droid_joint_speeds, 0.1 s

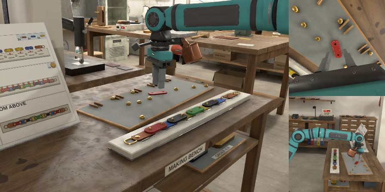R joints 16 24 72 0 84 118, 865 -225 49, 0 0 -100, 72 -69 0, 40. Camera 512 704 333, 38 -87 -32, -91 -41 2

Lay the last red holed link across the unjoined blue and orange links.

[-0.01, 0.00, 0.14, 0.00, -0.14, 0.01, 0.64]
